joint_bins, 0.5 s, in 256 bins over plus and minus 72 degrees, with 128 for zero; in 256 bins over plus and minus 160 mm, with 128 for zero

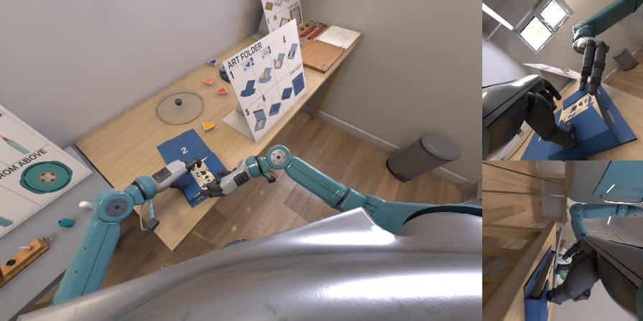R joints 15 26 -35 112 84 -56 -117, 366 13 40, 50 64 -58, -64 73 25, 50, tips 11 3 124, 15 91 125, 6 44 74. L joints 3 24 -19 121 57 -48 -37, 408 67 42, 27 -41 -87, -47 73 -50, 36, tips 14 -12 114, 15 -82 114, 6 -44 75. Torso joints 288. Base. Camera 139 -19 527, 49 -14 -86, -27 -96 0

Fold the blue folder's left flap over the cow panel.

126 127 124 137 101 136 150 147 128 128 128 128 128 128 128 128 128 128 128 128 128 128 128 128 106 128 129 128 128 128 128 128 128 128 128 128 128 128
